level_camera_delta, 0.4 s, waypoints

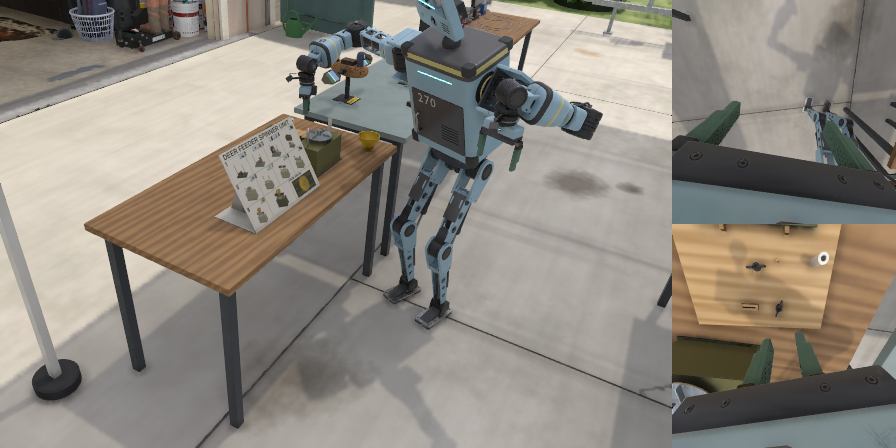R -83 974 2375, 1 100 0, 14 0 99, 30. L 528 753 1521, 0 100 0, -64 0 77, 110. Base. Camera 1134, 3 55 83, 100 -5 0

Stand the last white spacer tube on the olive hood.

R440541579500554501500 L500500500 B500500500
